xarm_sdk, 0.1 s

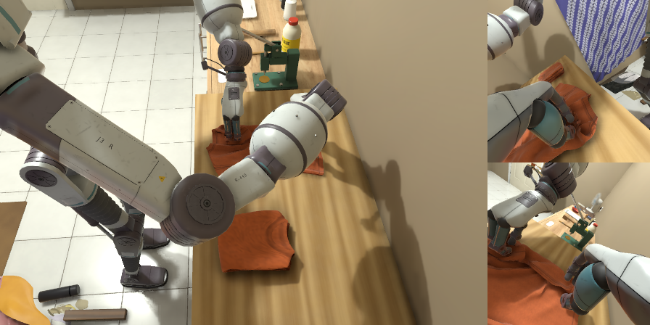R 659 29 84, 0 1 -100, -1 100 1, 30, tips 21 33 153, 30 83 154, 5 83 154. L 453 79 27, 0 -9 -100, 1 100 -9, 7, tips 22 -45 151, 30 -72 153, 6 -74 154. Base. Camera 438 -731 922, 4 60 -80, 100 -7 0
right.set_servo_cartesian([659.1, 28.8, 84.2, 179.5, 0.0, -179.6])
right.set_gripper_position(211)
right.move_thumb(21.1, 33.3, 153.0)
right.move_index(29.9, 83.5, 154.4)
right.move_middle(5.5, 82.9, 154.3)
left.set_servo_cartesian([452.7, 79.3, 27.0, -174.7, 0.0, 179.6])
left.set_gripper_position(53)
left.move_thumb(21.9, -45.2, 151.5)
left.move_index(29.5, -71.7, 153.2)
left.move_middle(5.7, -74.5, 153.7)
base.move(0.0, 0.0, 0.0)

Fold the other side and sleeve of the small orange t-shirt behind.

right.set_servo_cartesian([659.2, 28.6, 83.8, 179.6, 0.0, -179.6])
right.move_thumb(21.3, 33.0, 153.1)
right.move_index(29.8, 83.6, 154.3)
right.move_middle(5.5, 83.0, 154.2)
left.set_servo_cartesian([452.6, 79.8, 26.1, -173.2, 0.2, 179.6])
left.set_gripper_position(74)
left.move_thumb(21.3, -42.3, 152.0)
left.move_index(29.5, -72.0, 153.2)
left.move_middle(5.7, -74.5, 153.9)
base.move(0.1, 0.0, 0.0)
